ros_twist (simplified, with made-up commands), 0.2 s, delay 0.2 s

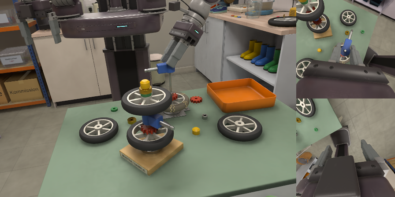R 349 -156 261, 0 0 -100, 0 -100 0, 94. L 391 265 182, 33 -55 -77, -86 -50 -1, 30. Camera 1057 308 394, -88 -16 -45, -13 99 -9

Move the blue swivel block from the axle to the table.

right_twist: {linear: {x: 0.000, y: 0.000, z: 0.000}, angular: {x: 0.00, y: 0.00, z: 0.00}}
right_gripper: {position: 0.094}
left_twist: {linear: {x: -0.009, y: -0.094, z: 0.008}, angular: {x: 0.03, y: 0.00, z: 0.12}}
left_gripper: {position: 0.010}
